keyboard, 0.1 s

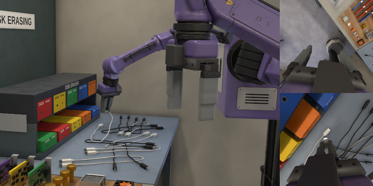R -148 340 1658, -18 96 21, 76 0 65, 16. L 94 131 671, 0 100 0, -44 0 90, 94. Base. Camera 1292, 0 16 99, 100 -2 0

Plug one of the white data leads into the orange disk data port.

R> a3 f5 s3 q8 x15
